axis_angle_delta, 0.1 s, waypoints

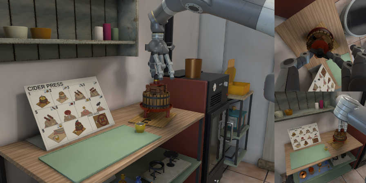R 702 -5 232, 0 0 -100, -92 40 0, 41, tips 0 -34 176, 30 102 172, 0 30 178, -30 103 172. Camera -27 891 381, 68 -70 -20, -72 -70 0

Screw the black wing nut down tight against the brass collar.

position: 0.0 0.0 -0.1; rotation: 0.00 0.01 -1.00 2.4; gripper: 2.6; thumb: 0.0 0.4 -0.1; index: 0.0 0.4 -0.2; middle: 0.0 -0.5 -0.1; ring: 0.0 0.4 -0.2
